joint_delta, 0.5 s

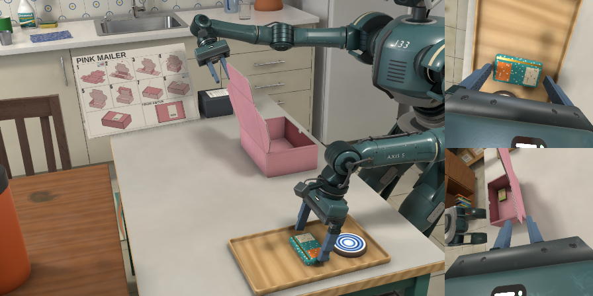R joints 89 24 -56 29 108 -109 -70, 600 -206 1021, -16 70 -69, 98 1 -21, 31. L joints 70 57 -69 64 77 -72 6, 588 473 833, 30 0 -95, 1 -100 1, 109. Torso joints 317. Base. Camera 1000 1309 1515, -22 -87 -43, -96 27 -4

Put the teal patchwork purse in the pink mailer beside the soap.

L489487499479498515491496 B500500500
